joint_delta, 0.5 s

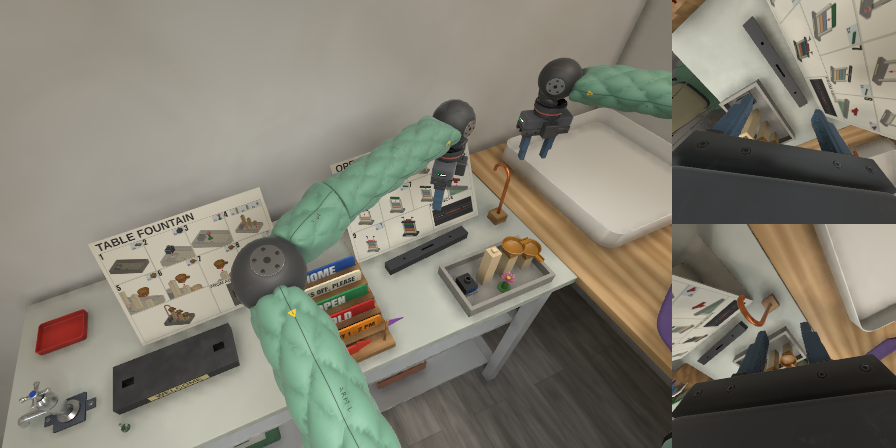R joints -43 114 47 100 -72 89 -124, 724 -530 243, -3 1 -100, -48 -88 0, 45. L joints 104 4 -92 83 -76 90 -62, 746 -241 238, 0 0 -100, 64 -77 0, 82. Torso joints 607. Camera 251 278 924, 60 -27 -75, -49 -87 -8

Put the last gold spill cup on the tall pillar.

R469517522506500492333500 L502552511432493537296500 T501
